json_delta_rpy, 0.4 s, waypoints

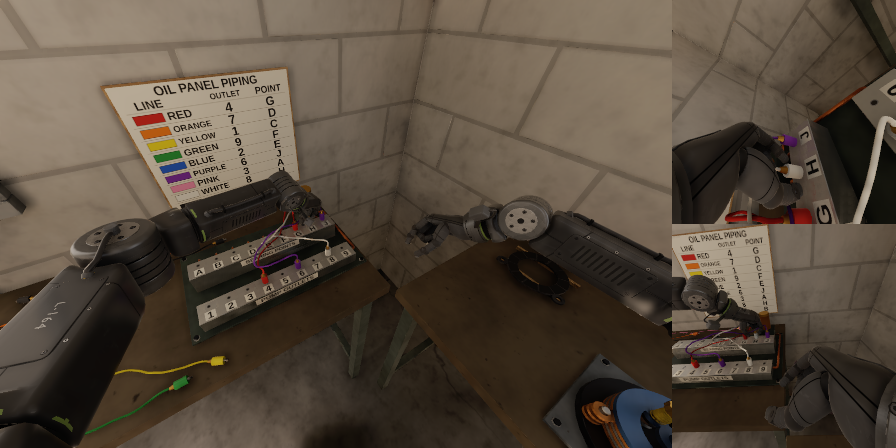R 501 -172 177, -22 65 -73, 97 22 -10, 17, tips 13 19 105, 13 60 105, 5 36 62, -8 34 56, -18 33 50. L 692 82 90, 18 20 -96, -79 61 -2, 17, tips 13 -18 104, 13 -60 106, 5 -36 63, -8 -34 57, -18 -33 50. Base. Head 0 42. Camera 138 -1 571, 74 0 -67, 0 -100 0

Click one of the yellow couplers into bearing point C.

{"right": {"position": {"x": -0.2, "y": 0.1, "z": 0.0}, "grip": 0.20, "thumb": {"thumb_x": 0.0, "thumb_y": -0.4, "thumb_z": 0.1}, "index": {"index_x": -0.3, "index_y": 0.1, "index_z": -0.2}, "middle": {"middle_x": 0.0, "middle_y": -0.2, "middle_z": -0.1}, "ring": {"ring_x": 0.0, "ring_y": 0.0, "ring_z": -0.1}, "little": {"little_x": -0.2, "little_y": 0.5, "little_z": -0.6}}, "left": {"position": {"x": -55.4, "y": -17.3, "z": 68.9}, "rotation": {"roll": -9.1, "pitch": 6.3, "yaw": 3.2}, "thumb": {"thumb_x": -0.2, "thumb_y": -0.1, "thumb_z": 0.0}, "index": {"index_x": 0.0, "index_y": 0.5, "index_z": -0.1}, "middle": {"middle_x": 0.0, "middle_y": -0.4, "middle_z": -0.2}, "ring": {"ring_x": -1.0, "ring_y": 0.2, "ring_z": -0.3}, "little": {"little_x": 0.1, "little_y": 0.0, "little_z": 0.4}}, "base": {"forward": 0.0, "left": -0.1, "turn_left": 0.0}}
